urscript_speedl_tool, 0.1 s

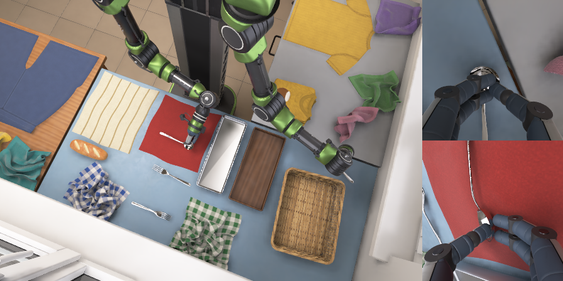R -85 1243 291, -24 88 -40, 46 47 76, 1, tips 0 -9 143, 12 9 145, -12 9 145. L 572 1231 220, 12 99 10, 78 -15 61, 0, tips 0 4 145, 12 -5 146, -12 -5 146. Base. Camera 1268, 1 97 23, 100 -1 0

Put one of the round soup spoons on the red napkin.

speedl(in_tool([0.000, 0.000, 0.000, 0.00, 0.00, 0.00]), a=5) # right
rq_move(243) # right
set_thumb([0.000, -0.010, 0.001]) # right
set_index([0.000, 0.011, 0.000]) # right
set_middle([0.000, 0.009, 0.001]) # right
speedl(in_tool([0.000, 0.000, 0.000, 0.00, 0.00, 0.00]), a=5) # left
rq_move(255) # left
set_thumb([0.000, 0.000, 0.000]) # left
set_index([0.000, 0.000, 0.000]) # left
set_middle([0.000, 0.000, 0.000]) # left
set_base([0.000, 0.000, 0.00])
